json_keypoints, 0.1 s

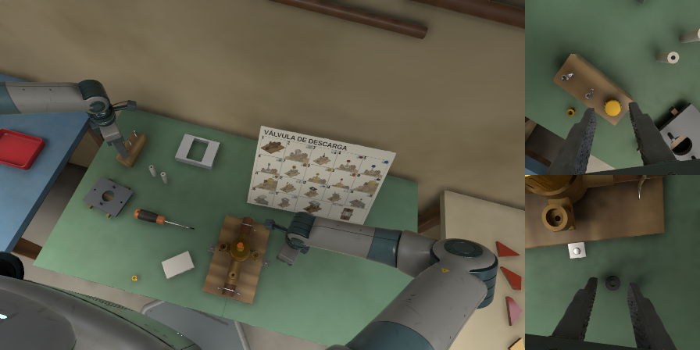R 441 -214 33, 0 0 -100, 99 -12 0, 42. L 539 429 88, 0 0 -100, -64 -77 1, 45. Base. Camera 165 -131 1037, 45 8 -89, 36 -93 10
{"right": {"points": [441.5, -214.2, 153.2, 410.9, -209.9, 33.2, 472.0, -217.6, 33.1]}, "left": {"points": [539.7, 429.4, 208.3, 518.2, 403.8, 88.6, 560.1, 454.0, 88.2]}, "base": [0.0, 0.0, 0.000]}

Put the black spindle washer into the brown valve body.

{"right": {"points": [441.4, -213.8, 142.5, 410.9, -209.5, 22.5, 472.0, -217.2, 22.5]}, "left": {"points": [539.8, 429.2, 208.3, 518.3, 403.6, 88.5, 560.2, 453.9, 88.1]}, "base": [0.1, 0.1, 0.000]}
